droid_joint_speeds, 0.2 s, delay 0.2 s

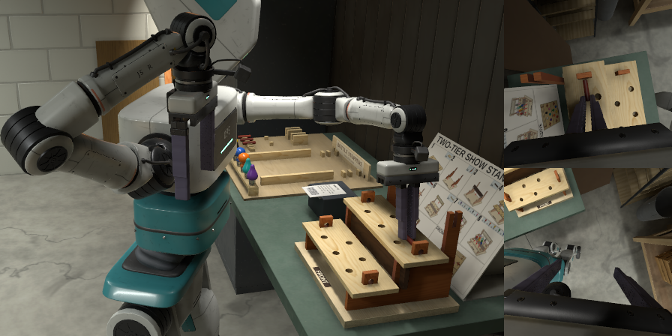R joints 27 119 29 122 149 -115 47, 180 -320 371, 0 0 -100, 0 -100 0, 128. L joints 94 5 -81 58 90 -88 -10, 578 -22 160, 10 -18 -98, -89 -45 -1, 11. Torso joints 391. Base. Camera 498 -1252 786, -21 90 -37, 97 23 2

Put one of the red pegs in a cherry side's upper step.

[0.00, 0.00, 0.00, 0.00, 0.00, 0.00, 0.00, 0.00, 0.01, -0.11, 0.00, -0.16, -0.01, 0.00, -0.05, 1.00, 0.000, 0.000, 0.000, 0.00]
